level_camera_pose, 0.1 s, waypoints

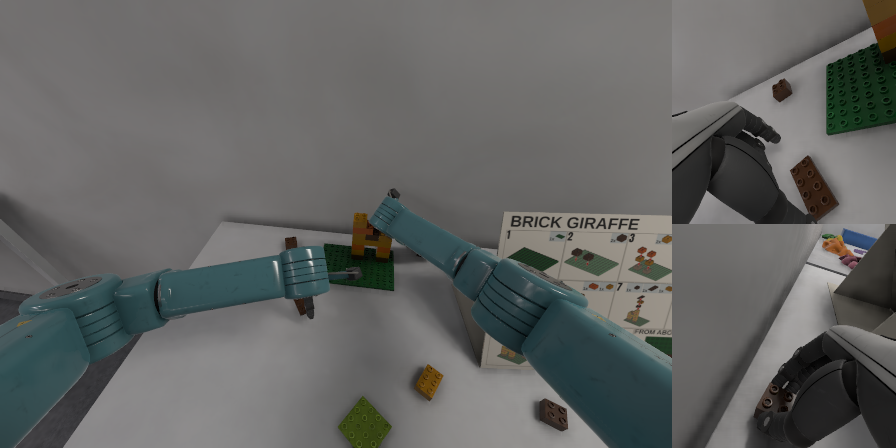R 238 529 490, 11 90 42, 97 0 -26, 26, tips 16 25 124, 21 65 125, 4 66 125. L -79 504 340, 0 100 0, 45 0 -89, 72, tips 15 12 123, 15 -106 124, 6 -44 74. Base. Head 2 42. Camera 548, 0 67 74, 100 0 0
R560632373511590542597500474026t500500500i500500500m500500500 L480626335500600500545500411072t500500500i500500500m500500500 B500500500 E500500

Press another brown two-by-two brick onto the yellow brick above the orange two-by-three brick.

R560632373511590542597500474012t502522493i499485495m500492497 L480626335500600500544500410070t500497501i500505501
